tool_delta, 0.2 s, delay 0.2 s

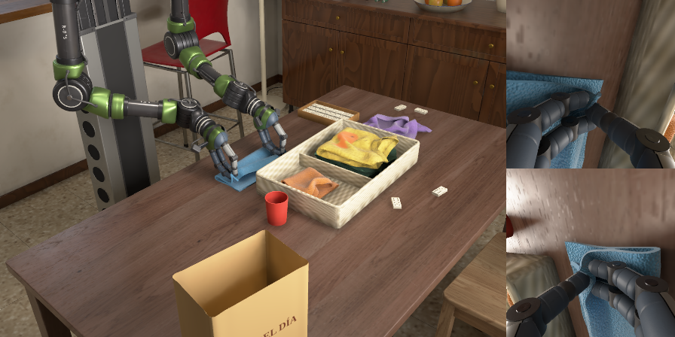R -95 828 1381, 43 82 -38, -56 57 60, 0, tips 0 -9 145, 12 7 146, -12 6 146. L 55 829 1508, 40 84 -36, 69 -54 -49, 0, tips 0 4 144, 12 -10 146, -12 0 143. Base. Camera 864, -2 51 86, 100 4 0

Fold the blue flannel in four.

R503509501500500500500t500531480i500475487m500475487 L501497504500500500501t500473481i500524488m500515491 B500500500
